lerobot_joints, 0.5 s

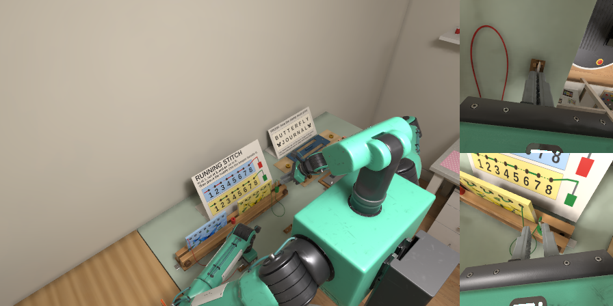R joints 62 69 -97 116 -146 25 -140, 546 -271 156, 57 42 -71, 59 -81 -1, 18. L joints 36 35 -77 112 42 -87 -17, 396 112 30, 0 0 -100, -100 -1 0, 3. Torso joints 787. Base. Camera -138 554 1279, 60 -45 -66, -63 -77 -5
{"right_j1.pos": 61.6, "right_j2.pos": 68.7, "right_j3.pos": -97.0, "right_j4.pos": 116.1, "right_j5.pos": -145.8, "right_j6.pos": 24.7, "right_j7.pos": -139.6, "right_grip.pos": 17, "left_j1.pos": 35.5, "left_j2.pos": 34.6, "left_j3.pos": -77.0, "left_j4.pos": 111.6, "left_j5.pos": 42.0, "left_j6.pos": -87.0, "left_j7.pos": -16.7, "left_grip.pos": 2, "t1.pos": 787.2, "forward.pos": 0.0, "left.pos": 0.0, "turn_left.pos": 0.0}

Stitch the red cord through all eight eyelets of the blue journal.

{"right_j1.pos": 62.8, "right_j2.pos": 59.6, "right_j3.pos": -96.0, "right_j4.pos": 119.3, "right_j5.pos": -143.9, "right_j6.pos": 36.3, "right_j7.pos": -130.0, "right_grip.pos": 17, "left_j1.pos": 36.2, "left_j2.pos": 39.2, "left_j3.pos": -68.7, "left_j4.pos": 115.0, "left_j5.pos": 52.3, "left_j6.pos": -88.9, "left_j7.pos": -10.6, "left_grip.pos": 0, "t1.pos": 787.1, "forward.pos": 0.1, "left.pos": 0.0, "turn_left.pos": 0.0}
